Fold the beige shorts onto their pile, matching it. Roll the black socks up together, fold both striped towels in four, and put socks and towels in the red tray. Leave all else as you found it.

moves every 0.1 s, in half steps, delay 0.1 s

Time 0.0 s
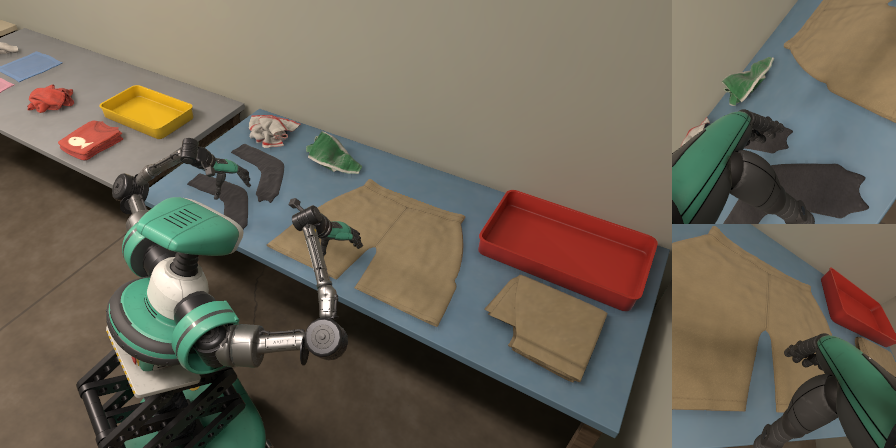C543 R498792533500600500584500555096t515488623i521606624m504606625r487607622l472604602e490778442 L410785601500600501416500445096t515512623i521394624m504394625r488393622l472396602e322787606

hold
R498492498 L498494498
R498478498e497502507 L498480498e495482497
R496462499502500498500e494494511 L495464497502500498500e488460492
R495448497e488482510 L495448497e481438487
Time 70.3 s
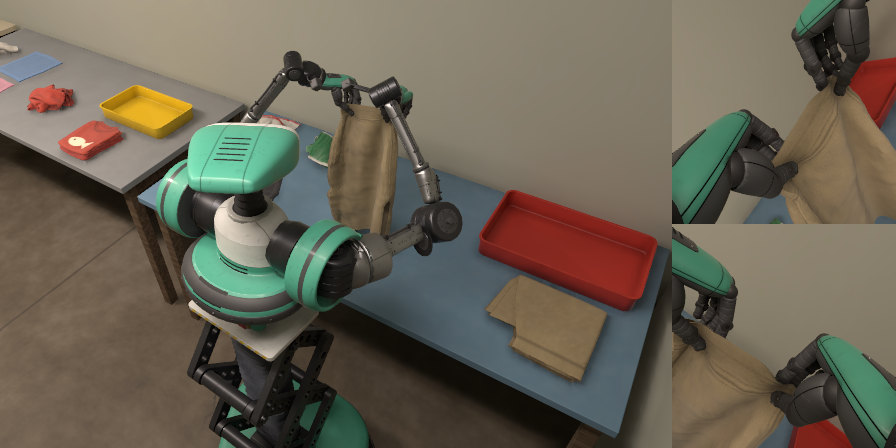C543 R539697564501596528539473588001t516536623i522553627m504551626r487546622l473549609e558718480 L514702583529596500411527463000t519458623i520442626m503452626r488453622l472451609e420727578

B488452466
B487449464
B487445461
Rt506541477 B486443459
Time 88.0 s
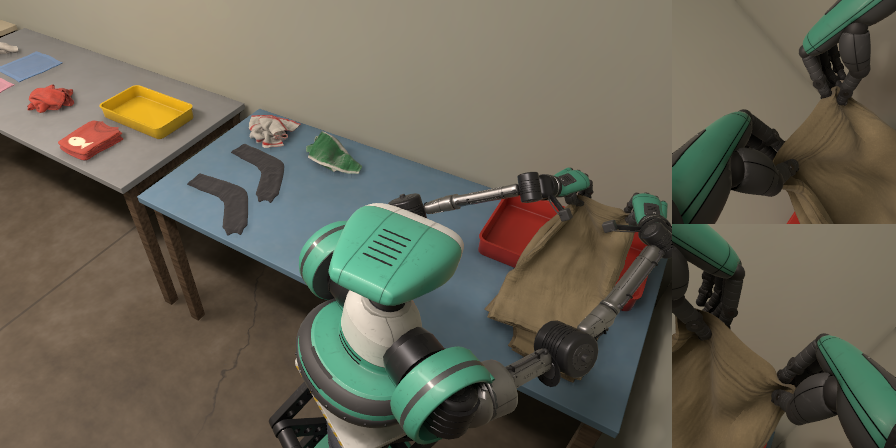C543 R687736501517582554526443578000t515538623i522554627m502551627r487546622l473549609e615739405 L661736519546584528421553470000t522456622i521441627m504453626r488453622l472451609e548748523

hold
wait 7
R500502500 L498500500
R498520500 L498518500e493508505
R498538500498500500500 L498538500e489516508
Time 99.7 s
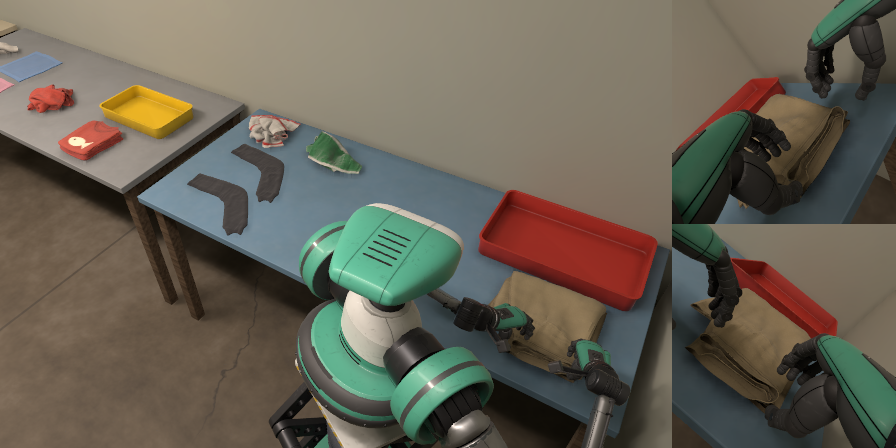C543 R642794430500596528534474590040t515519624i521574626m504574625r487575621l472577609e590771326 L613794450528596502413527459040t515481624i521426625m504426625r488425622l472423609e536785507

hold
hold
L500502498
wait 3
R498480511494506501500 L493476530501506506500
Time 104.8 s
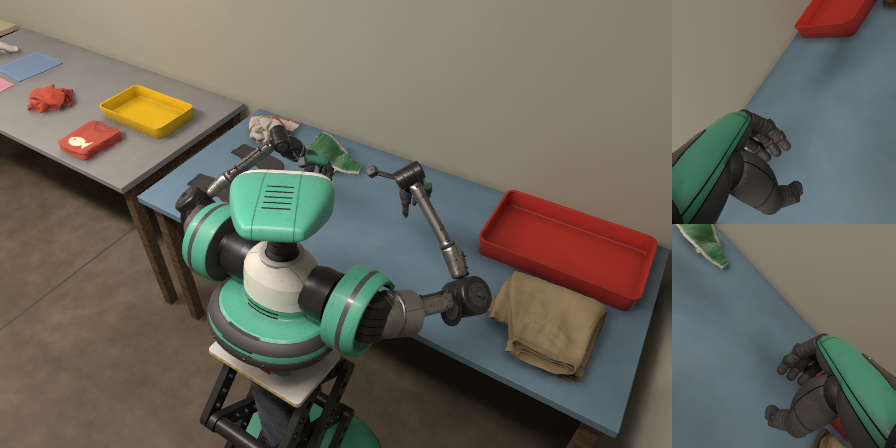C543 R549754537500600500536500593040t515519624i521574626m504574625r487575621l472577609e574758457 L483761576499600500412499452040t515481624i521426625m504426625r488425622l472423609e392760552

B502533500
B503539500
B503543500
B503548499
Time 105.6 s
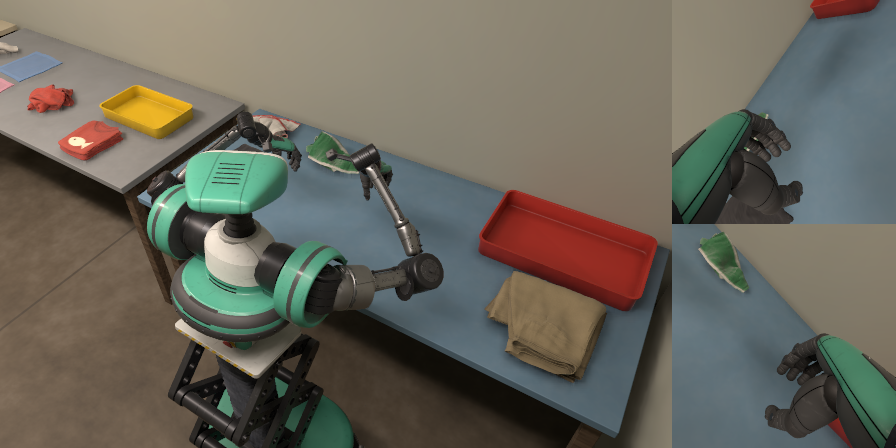C543 R522754558500600500536500593040t515519624i521574626m504574625r487575621l472577609e548758478 L456761597500600500412500452040t515481624i521426625m504426625r488425622l472423609e366760573

B504566500
B504568500
B504570500
B504570500
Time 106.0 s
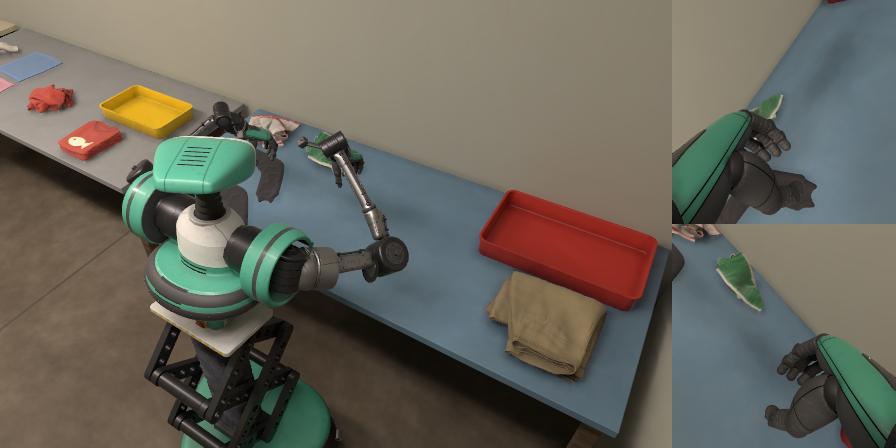C543 R501754574500600500536500593040t515519624i521574626m504574625r487575621l472577609e527758494 L435761613500600500412500452040t515481624i521426625m504426625r488425622l472423609e345760589

B504571500
B505571500
B505571499
B504569499
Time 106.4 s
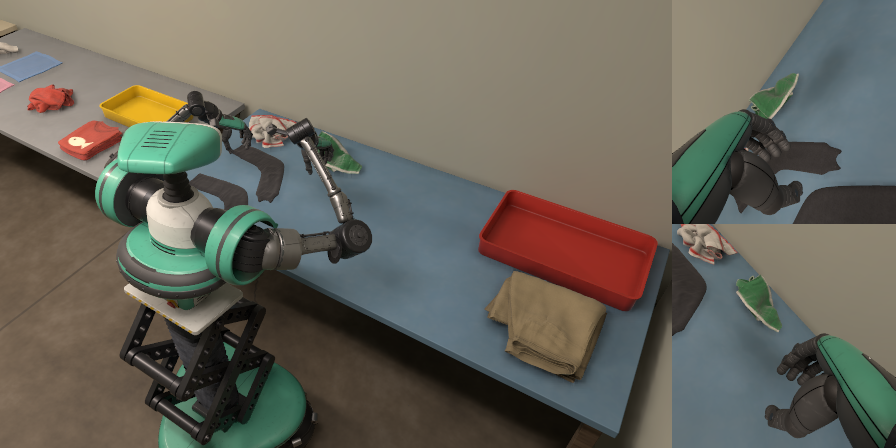C543 R479754591500600500536500593040t515519624i521574626m504574625r487575621l472577609e505758511 L413761631500600500412500452040t515481624i521426625m504426625r488425622l472423609e323760606

B504567500
B504565500
B504563500
B503560500
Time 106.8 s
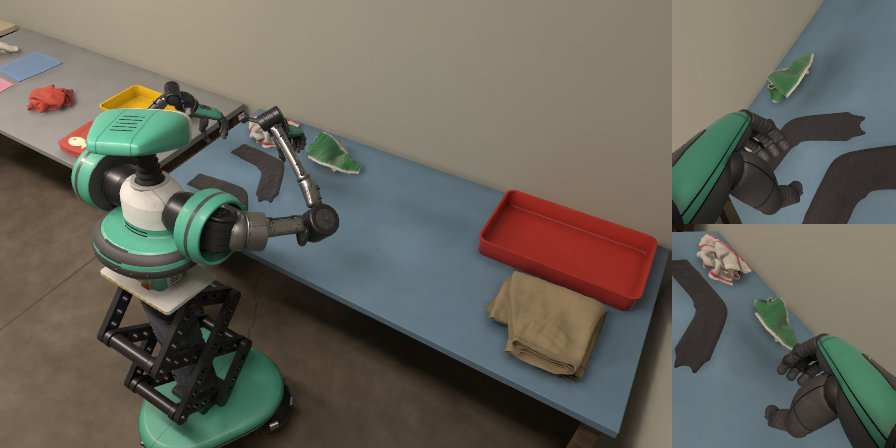C543 R457754608500600500536500593040t515519624i521574626m504574625r487575621l472577609e483758528 L391761647500600500412500452040t515481624i521426625m504426625r488425622l472423609e301760623

B503556500
B503552500
B503548500
B503543500
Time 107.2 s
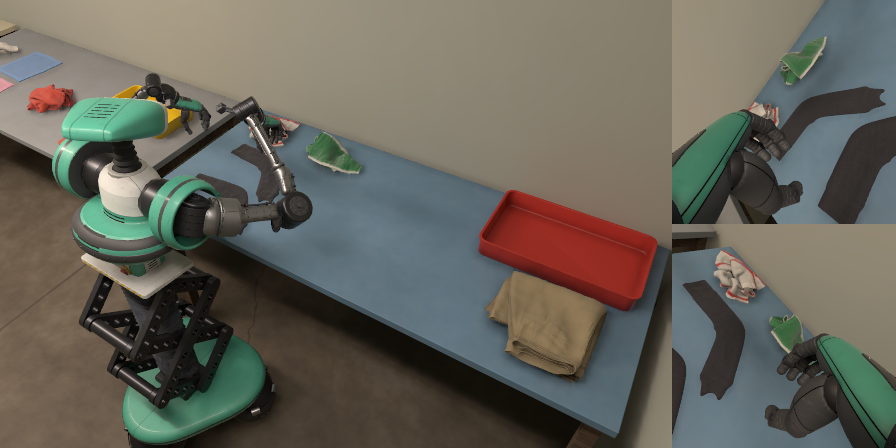C543 R439754622500600500536500593040t515519624i521574626m504574625r487575621l472577609e465758541 L373761661500600499412500452040t515481624i521426625m504426625r488425622l472423609e283760637

B503538500
B502532500
B501527500
B501521499
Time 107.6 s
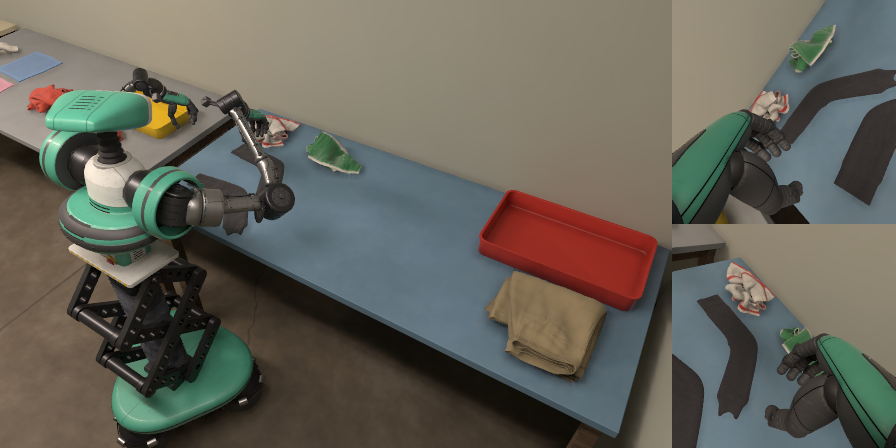C543 R426754632500600500536500593040t515519624i521574626m504574625r487575621l472577609e452758551 L360761671500600499412500452040t515481624i521426625m504426625r488425622l472423609e271760647

B501515500
B501508500
hold
hold
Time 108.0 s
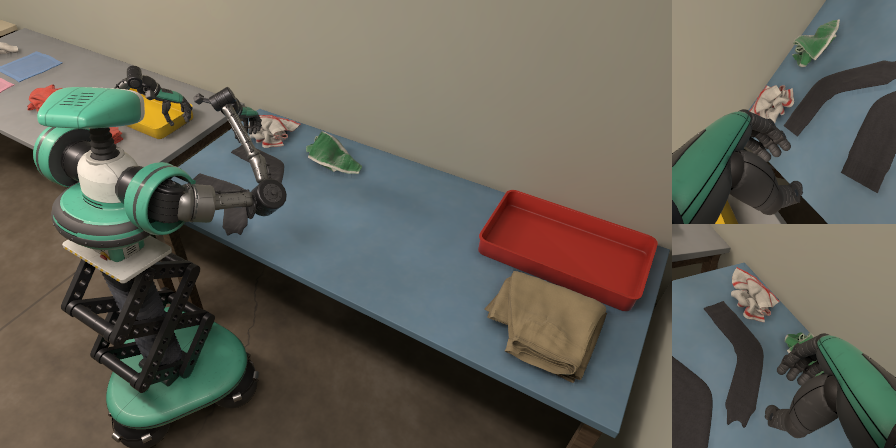C543 R421754636500600500536500593040t515519624i521574626m504574625r487575621l472577609e447758555 L355761675500600499412500452040t515481624i521426625m504426625r488425622l472423609e265760651

hold
hold
hold
hold
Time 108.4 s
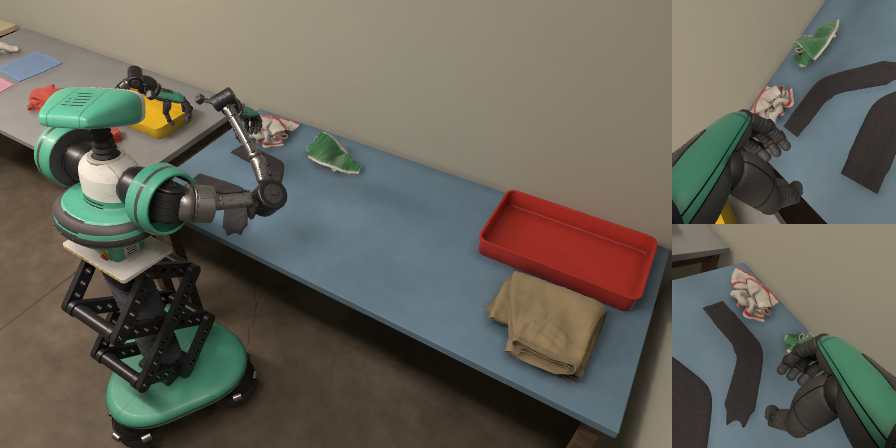C543 R422754635500600500536500593040t515519624i521574626m504574625r487575621l472577609e447758555 L356761675500600500412500452040t515481624i521426625m504426625r488425622l472423609e266760651

hold
hold
R500502500 L500502500
R500514500e497522507 L500514500e502516502
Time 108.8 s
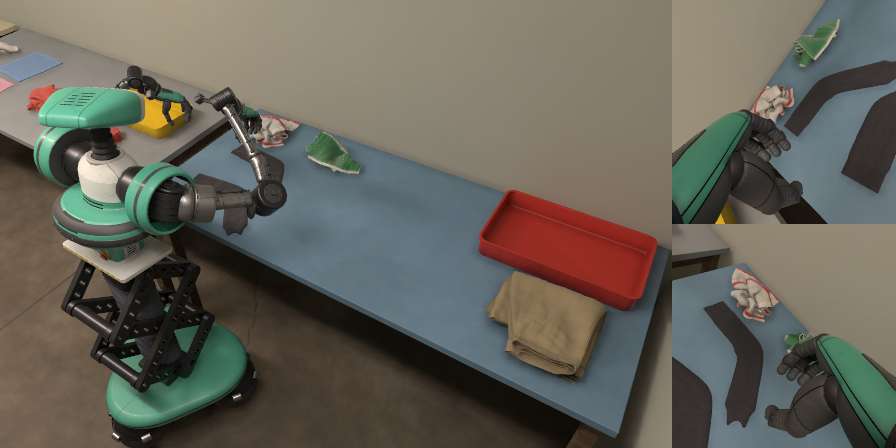C543 R421754636500600500536500593040t515519624i521574626m504574625r487575621l472577609e447758555 L355761675500600500412500452040t515481624i521426625m504426625r488425622l472423609e265760651

R500534502e497546515 L500534502e503534506
R500552502498500500500e497568519 L502552502498500500500e504552509
R503560504e499572516 L503560504e500556508
R502556502e501568516 L500556502e500554508
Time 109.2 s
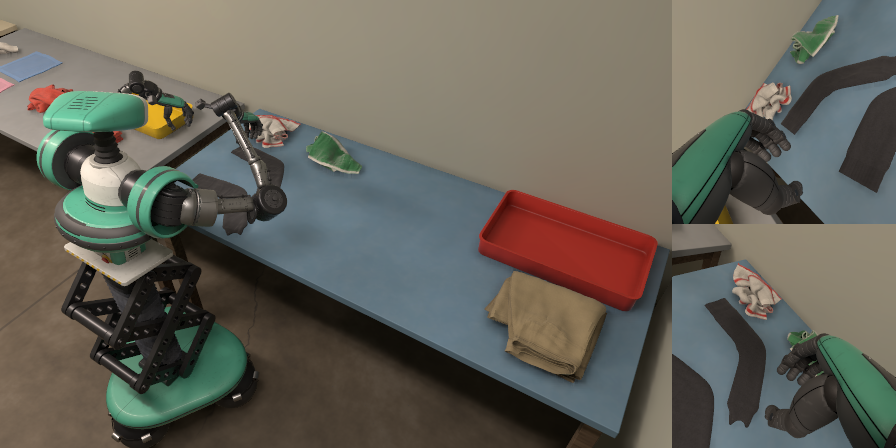C543 R421760636500600500536500593040t515519624i521574626m504574625r487575621l472577609e447766557 L356768675500600499412499452040t515481624i521426625m504426625r488425622l472423609e265766651

R500550500e503564518 L498550498e500552510
R498544498500500500500e504562522 L500544498500500500500e503552514
R500542500e504560524 L500542500e505550515
R500542500e506560523 L500542500e505550515
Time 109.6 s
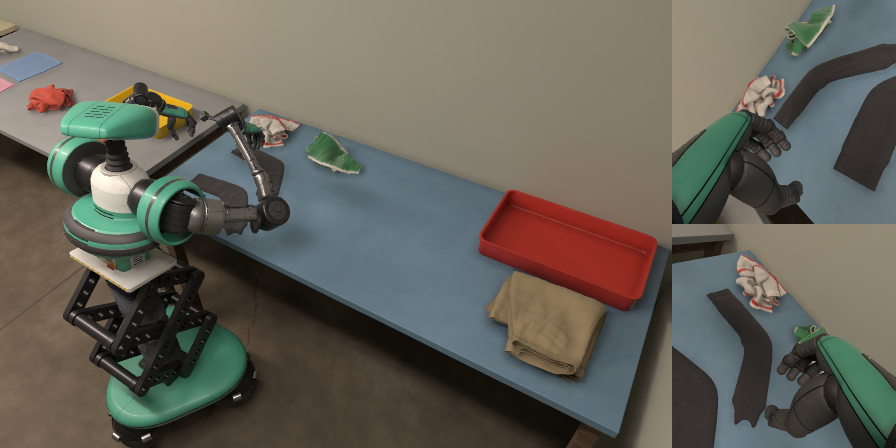C543 R422771636500600499536501593040t515519624i521574626m504574625r487575621l472577609e447779560 L356779675500600499412499452040t515481624i521426625m504426625r488425622l472423609e265777653

R500538498e512550520 L498538498e505550515
R497526496e518538521 L497528496e508546519
R497508496502500500500e515516515 L498508498502500500500e507526515
L500498498
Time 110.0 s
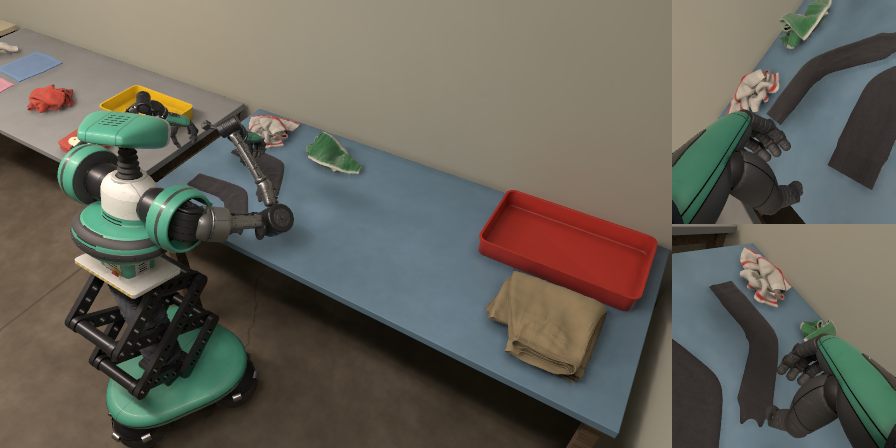C543 R422779636500600499536501593040t515519624i521574626m504574625r487575621l472577609e449790565 L356787675500600499412499452040t515481624i521426625m504426625r488425622l472423609e266787656

R500492498 L500492498
hold
hold
hold
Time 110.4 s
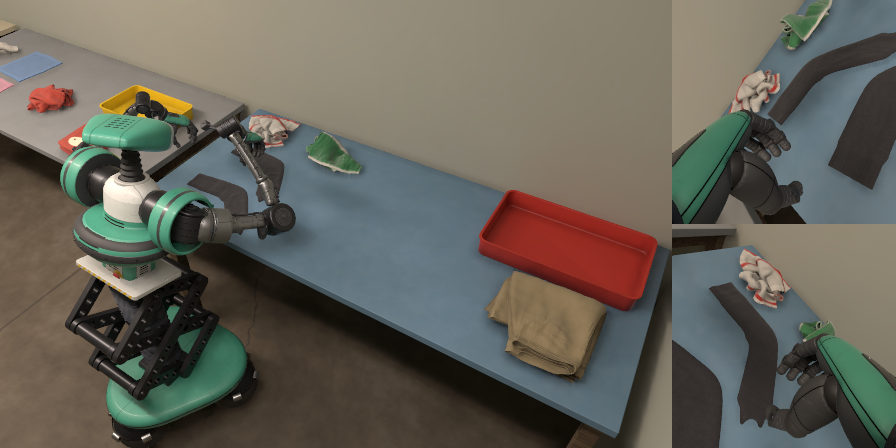C543 R421778635500600500536500593040t515519624i521574626m504574625r487575621l472577609e450790566 L355786675500600500412500452040t515481624i521426625m504426625r488425622l472423609e267788657

Re507494495
Re523470479
Re536446465
Re539434458
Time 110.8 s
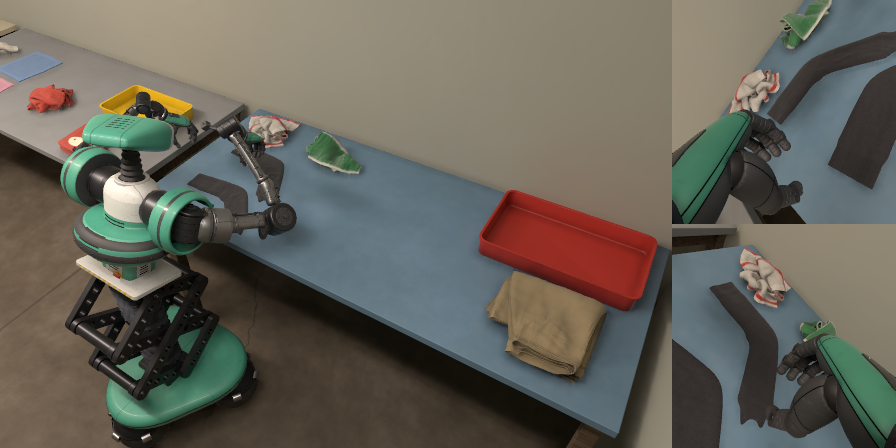C543 R421779636500600500536500593040t515519624i521574626m504574625r487575621l472577609e452788564 L355786675499600500412499452040t515481624i521426625m504426625r488425622l472423609e267788658

R500502498500500500500e535432457
Re529430458
Re523430461
Re518432464
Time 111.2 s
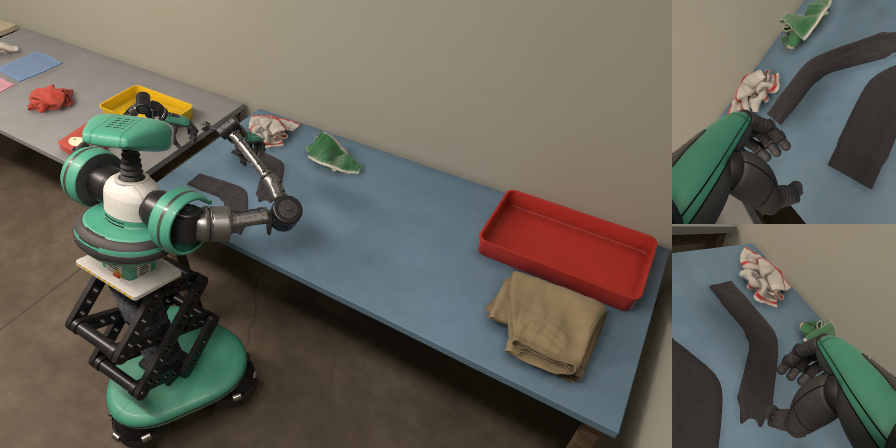C543 R421779636501600500536500593040t515519624i521574626m504574625r487575621l472577609e459774556 L355786675500600500412499452040t515481624i521426625m504426625r488425622l472423609e267788657

Re511450473
hold
R500500500
hold
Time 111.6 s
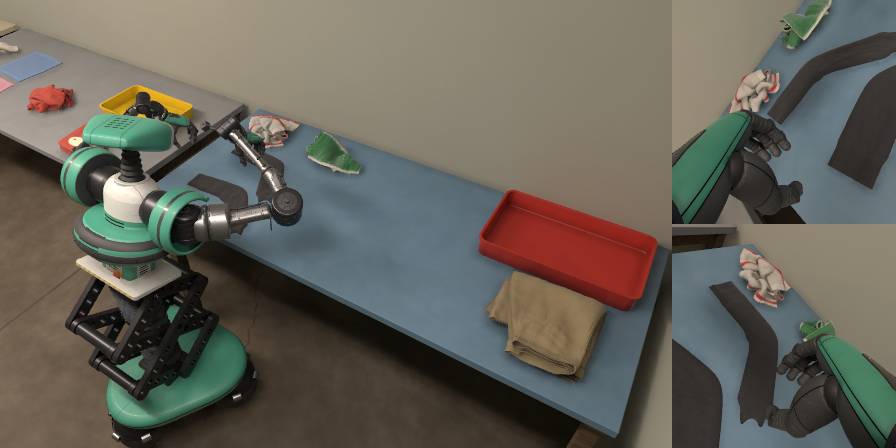C543 R421779635500600500536500593040t515519624i521574626m504574625r487575621l472577609e461764551 L355786675500600500412499452040t515481624i521426625m504426625r488425622l472423609e267789658

hold
hold
R509514496500496502500 L531504525500514498500
R519528492500490502500 L563508551498528498500
R525538491501488504500 L580512566496536501500
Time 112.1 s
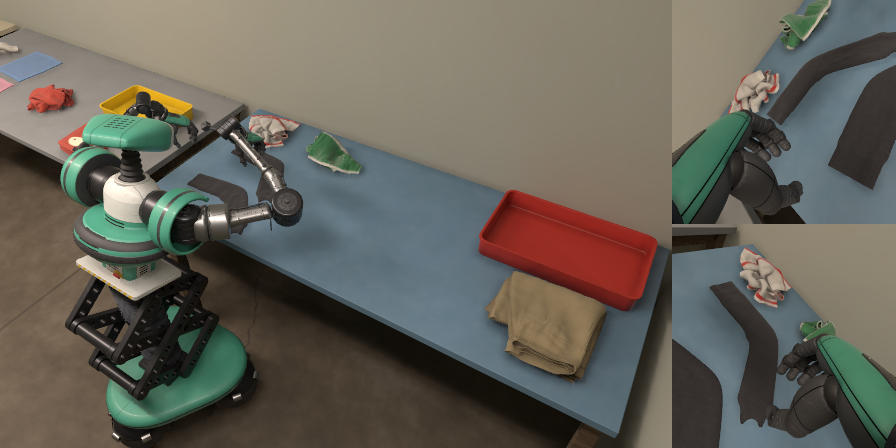C543 R422779635500600500535500594040t515519624i521574626m504574625r487575621l472577609e462765550 L357786677500600500411500454040t515481624i521426625m504426625r488425622l472423609e268789658

R525538491501488504500 L577514563498536500500
R523536492501488504500 L570516558500534498500
R519536490501488504500 L566518557500534498500
R517538493501488504500 L561522554498536498500
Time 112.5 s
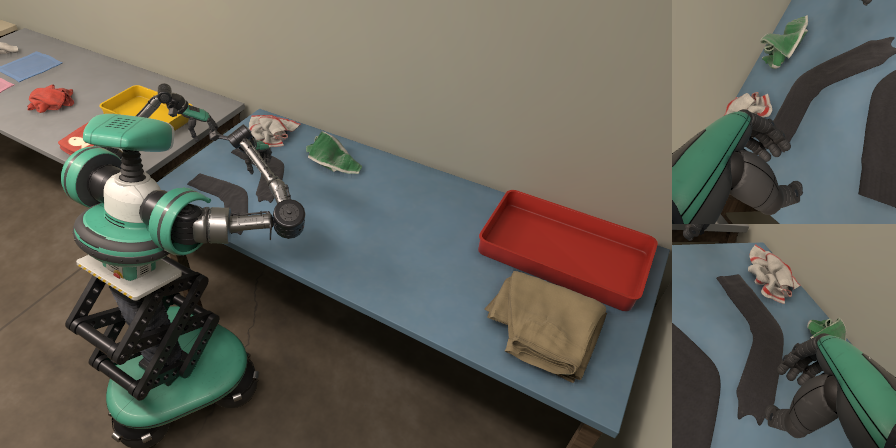C543 R427787634498600500527500596040t515519624i521574626m504574625r487575621l472577609e463769542 L372789689499600497403499478040t515481624i521426625m504426625r488425622l472423609e285790663

R515538493501488504500 L558524550498536498500
R515538495500488502500 L551526545498536498500
R511538494502488502500 L545526542500534498500
R507538497503488504500 L536528540500534498500
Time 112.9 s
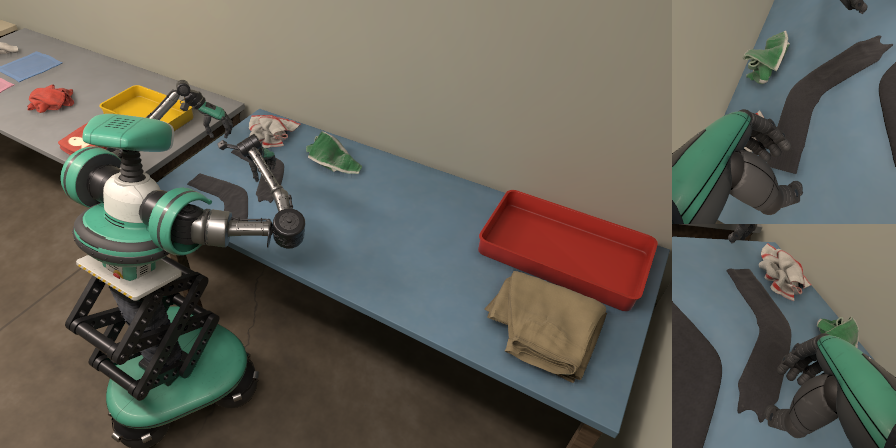C543 R430794632495600500519501598040t515519624i521574626m504574625r487575621l472577609e463772535 L384794699499600494400499502040t515481624i521426625m504426625r488425622l472423609e300788666

R506538497501490504500 L531530535500532498500
R504540497500492502500 L524532530500526500500
R502542498500496502500 L519536527500518500500
R500544498 L515542526
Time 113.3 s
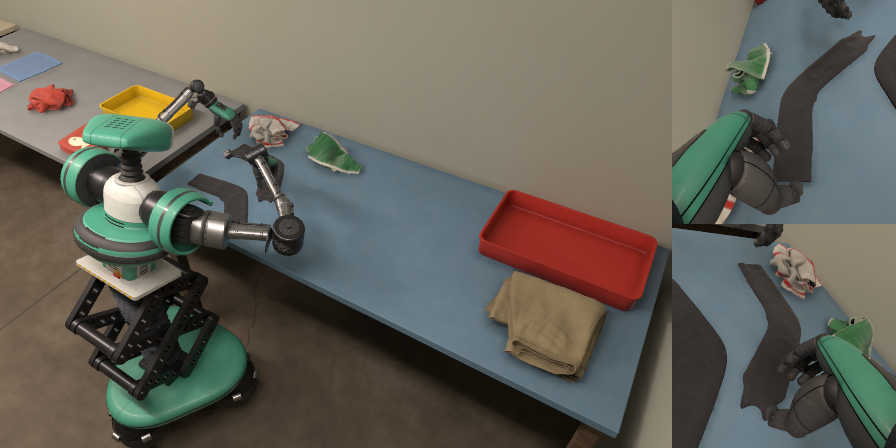C543 R431802632494600501512500599040t515519624i521574626m504574625r487575621l472577609e462774530 L391800706499600493403500524040t515481624i521426625m504426625r488425622l472423609e312783666

R500544500e499506492 L515550524
R500544500 L512554520
R500540500 L511554516
R500536498500498500500 L508546511
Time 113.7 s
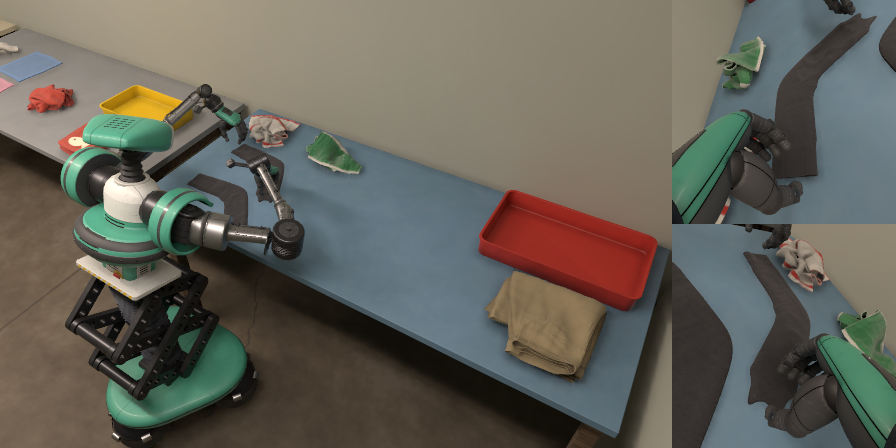C543 R431811632493600501511500599040t515519624i521574626m504574625r487575621l472577609e462776528 L394809711499600493404501528040t515481624i521426625m504426625r488425622l472423609e318782665

R498530498 L503536507
R500524500 L501526504
R498520500 L500520500
R500514500 L500514500
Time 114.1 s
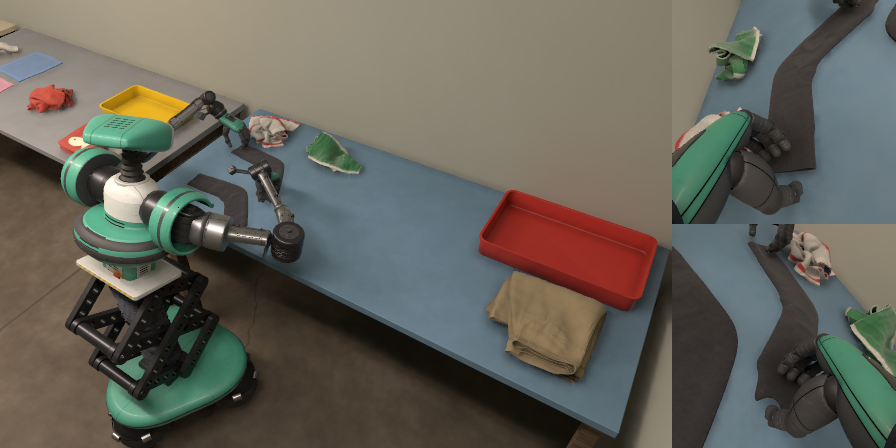C543 R431818632493600501510500599040t515519624i521574626m504574625r487575621l472577609e462778528 L395817713499600493404501528040t515481624i521426625m504426625r488425622l472423609e320783664

R500510498 L500510500
hold
hold
Lm500499501
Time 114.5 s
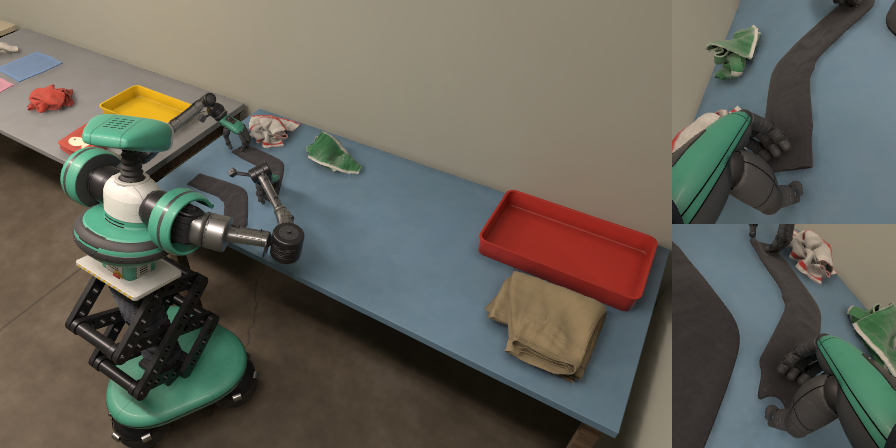C543 R431819632493600501510499599040t515519624i521574626m504575625r487575621l472577609e461778527 L395819713499600494404501528040t515481624i521426625m504426625r488425622l472423609e320784664

R500504500i500500499m499500501
hold
R500504500502502500500t500504500i500495500m500496501r500495500l500494500 L500506500498500498500t500496501i500504501m500504501r500505500l500506500
R500506502506502499500i500496500 L502506500497500494500
R500506502508500499500t500504500i500496500m500495500r500495500l501494500 L502506500497500493500t500496500i500505500m500504500r500505500l501506500
R500504502504500501500t500504500i500495500m500495500r500495500l501495500 L502506500t500495499i500507499m500505500r500505500l501505500
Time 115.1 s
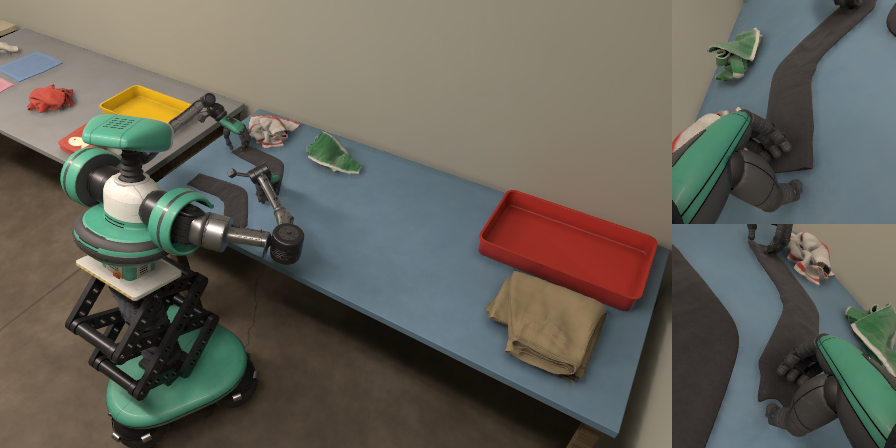C543 R431820632494600504511497599034t515522624i521571625m504572625r487571621l472573609e461778526 L396819712502600493404504528034t515478625i521429626m504429625r488429622l472428609e320784664

R501504504m500495500r500495500l500495500 L504506499t500495499i500507499m500505500r500505500l500505500
R501504506t500504500i500496500m500495500r500495500l500495500 L506506499t500495500m500504500r500505500l500505500
R501504506t500505500i500495500m500495500r500495500l500495500 L506504499i500504500m500504500r500505500l500505500
R501504506t500505500m500495500r500495500l500495500 L506504499t500496500i500504500m500504500r500505500l500505500
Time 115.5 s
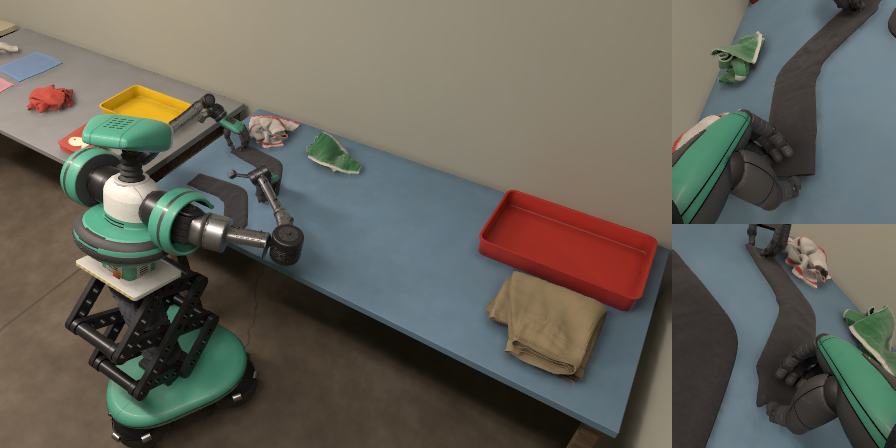C543 R431820633493600506511495599027t515524624i521566625m504566625r487565621l472566609e461779526 L396819712504600492404506528024t515475624i521436625m504434625r488435622l472434609e320785663

R501504506t500505500i500496500m500495500r500495500l500495500 L506506499t500495500i500504500m500504500r500505500l500505500
R501504506t500505500i500495500m500495500r500495500l500495500 L506506499t500494500i500504500m500504500r500505500l500505500
R501504506t500506500m500496500r500495500l500495500 L506506499t500494500i500504500m500504500r500506500l500505500
R501504506t500506500i500495500m500496500r500495500l500495500 L506506499t500493499i500504500m500504500r500506500l500505500
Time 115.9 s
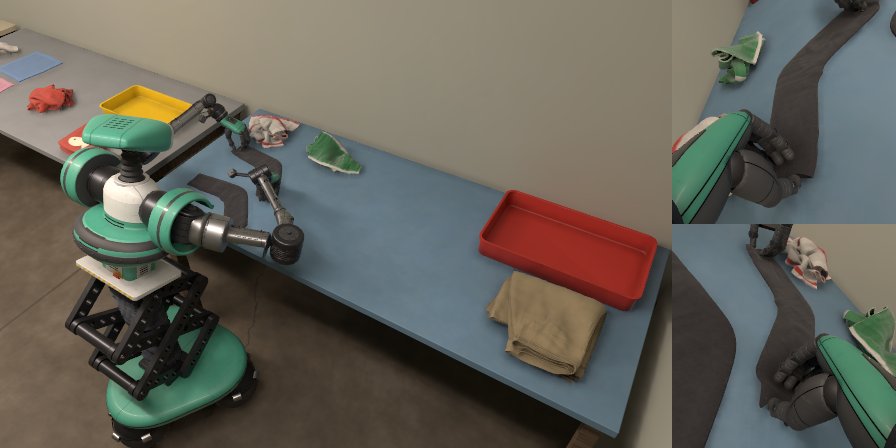C543 R431820634493600506511495599016t515529625i521560625m504560625r487559622l472560609e461779527 L397819712503600492404506528018t515472625i521441625m504439625r488441622l472440609e321784663

R501504506t500506500i500495500m500496500r500495500l500495500 L506506497t499493499i500505500m500504500r500506500l500505500
R501504506t500506500i500495500m500496501r500495500l500495500 L506506497t499494499i500505500m500504500r500506500l500505500
R501504504t500506500i500495500m500496501r500495500l500495500 L506504499t500495500i500505500m500504501r500506500l500505500
R501504504t500506500i500495500m500496501r500495500l500495500 L504504499i500505500m500503501l500504500
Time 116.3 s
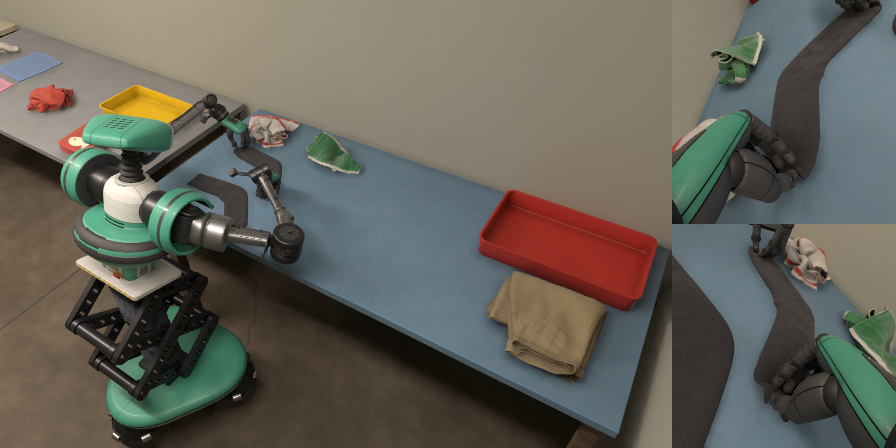C543 R431820635493600506511495599004t515536625i521554626m504555625r487553622l472554609e461779528 L398819712504600492404506528005t515465624i521447625m504444624r488449622l472447609e321784663

Rt500507500i500494499m500495500r500496500 L504504499t500495500i500505499m500504501
R500506502t499508499m500495500 Lt500494500m500504501
Rm500497500 Lt500493500i500503499m500505500
Rt501521492i498489496m500495498 Lt501495499m500501500
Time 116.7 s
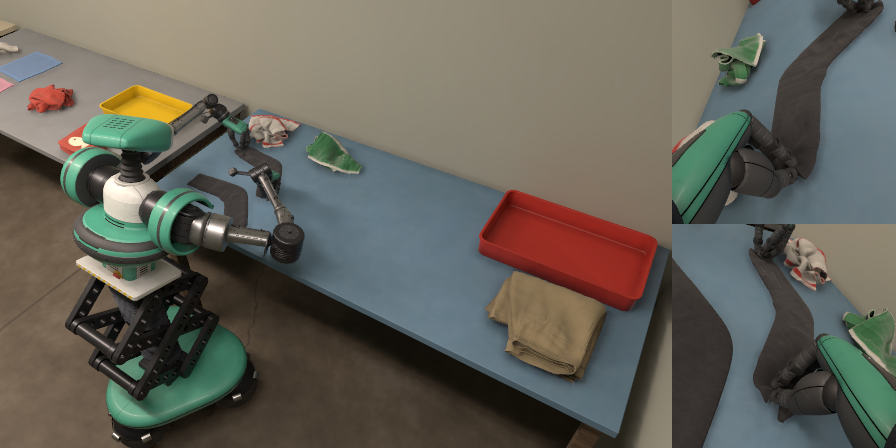C543 R431819636493600506511494599000t515538626i522551626m504551626r487548622l472549609e461780529 L399819711504600492404506528000t515464625i521451625m504449625r488453622l472451609e322784663

Rt504537482i497481491m501491495 Lt502479492i499510496m500505497
Rt507548471i496474486m501487492 Lt505464482i497518491m501510495
Lt507456473i496523487m501513493
Rt506543473
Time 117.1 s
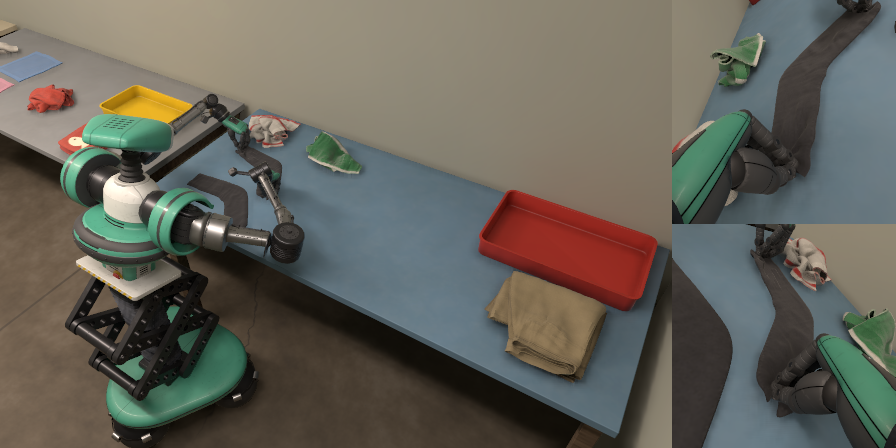C543 R431819636494600506511494599000t516543625i521548625m505551626r487547622l472549609e461780529 L399819711504600492404506528000t514459624i522454624m504450625r488453622l472451609e322784663

hold
Ri496476487 Lt508463476
R500492500 L500494500
R500472500 L502472500
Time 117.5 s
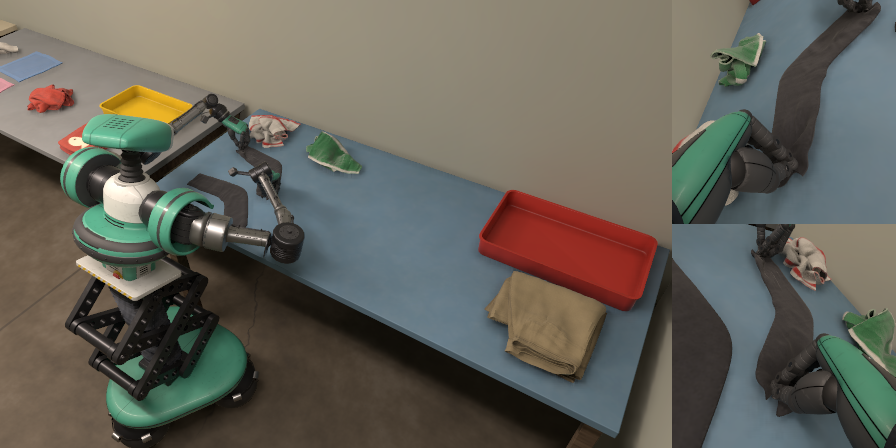C543 R432819636494600506511495599000t516543625i522549625m506552626r487547622l472549609e461780529 L399819711504600492404506528000t513454623i522454624m505450626r488453622l472451609e322784663

R500452500 L502452500
R500442498 L500440498
R500442498 L500440498m500514492
R500444500 L500444498
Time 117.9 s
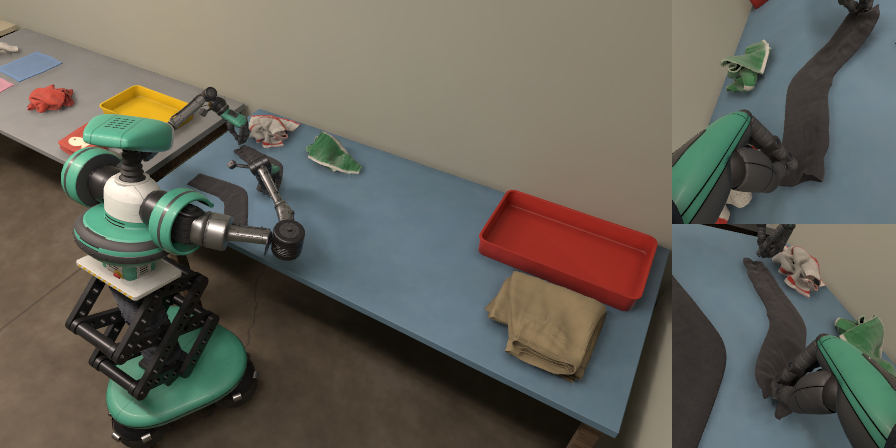C543 R432810636493600506511495599000t516543625i522549625m506552626r487547622l472549609e462778530 L399810711503600492404506528000t513452622i521454624m505449626r488453622l472451609e322781664

R500444502e504478509 L500444498
R500444502 L498444498t503506503i500495502m500501499r500496500l500496500
R500442500 L498442498t503507503m501500499
R500444498 L497446496500498500500
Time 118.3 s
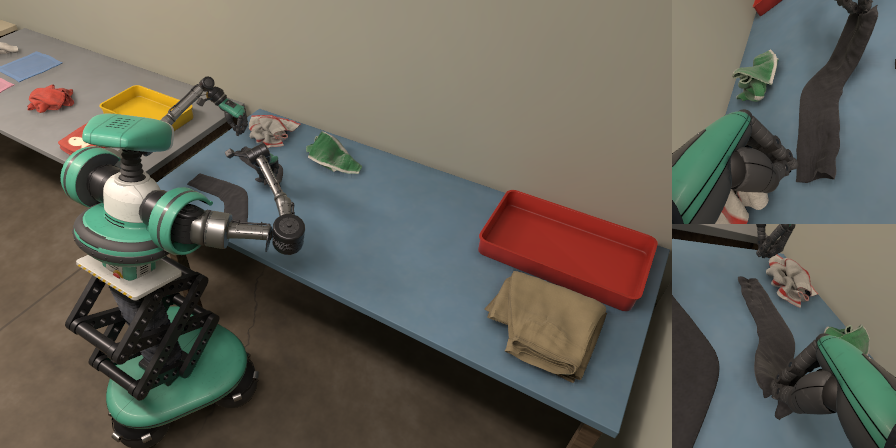C543 R432799636493600506511495599000t516543625i522549625m506552626r487547622l472549609e462774532 L399798711503600492404506528000t512454623i521452625m503449626r488451622l472449609e323776664

R500444500 L497446496t504494498i499503498m501504498
R498444502 L497444496t505486495i499508497m501506497
R498458500 L497456496t503493497i500503498m500504498
R500478498 Lt503500500i501499501m500502499
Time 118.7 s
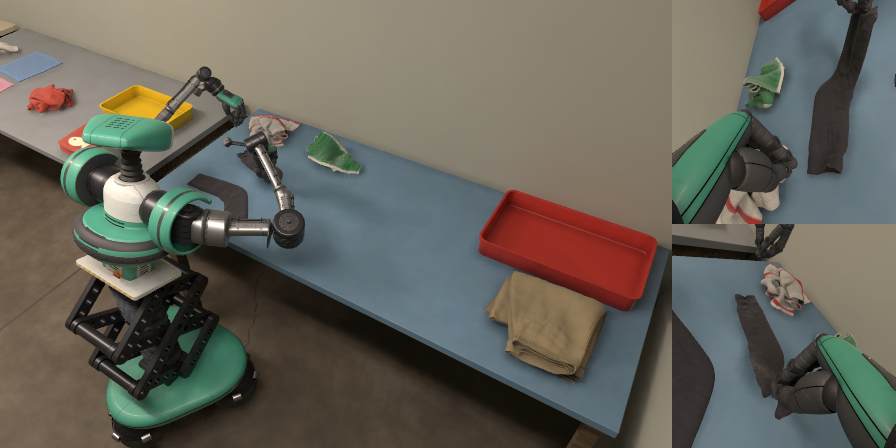C543 R431788636493600506511495599000t516543625i522549625m506552626r487547622l472549609e463771535 L399787710504600492404506527000t512454623i521453625m504448626r488449622l472447609e324770665

Lt502504500i501497501m499501499
hold
Lt502501500
R500500500 L500498500t502499500m500501500
